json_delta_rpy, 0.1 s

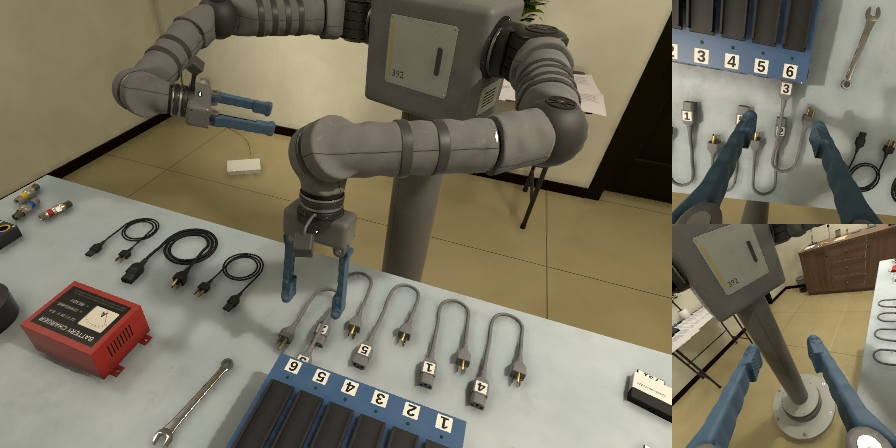R 462 -146 289, -79 55 -28, 60 78 -17, 60. L 682 207 157, 16 5 -99, 34 -94 1, 70. Camera 1011 527 667, -60 -51 -61, -66 75 3

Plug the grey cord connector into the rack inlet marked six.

{"done": true}
